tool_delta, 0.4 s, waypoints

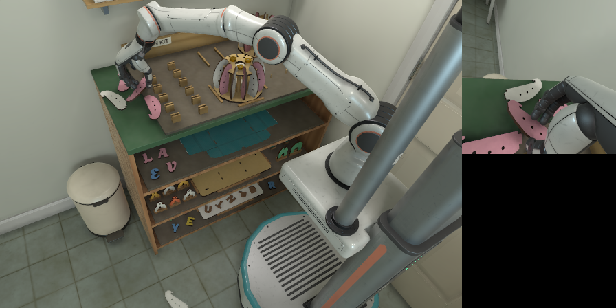R -293 770 1003, 19 98 8, -95 16 25, 36, tips 20 38 176, 33 93 178, 8 96 178, -14 59 80, -31 59 73. Base. Camera 1699, 5 75 65, 100 -7 0

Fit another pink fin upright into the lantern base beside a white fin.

R535481498499502480485t501507499i500497499m500492498r499502499l501500500
